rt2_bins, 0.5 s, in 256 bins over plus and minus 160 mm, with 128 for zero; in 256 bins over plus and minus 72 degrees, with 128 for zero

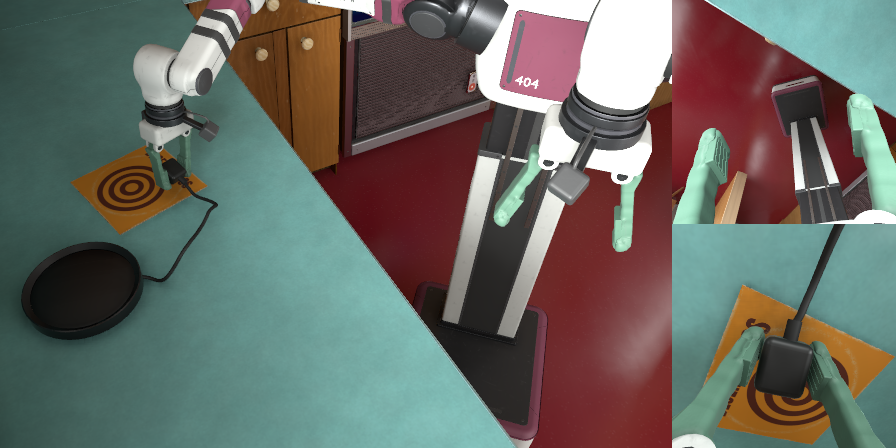R 282 -622 42, 11 -3 -99, 95 -30 11, 34. L 526 -2 350, 0 0 -100, 0 -100 0, 100. Camera 1009 -94 795, -67 -20 -72, -30 96 1

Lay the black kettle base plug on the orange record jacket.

0 133 127 123 158 127 131 255 128 128 128 128 128 128 0
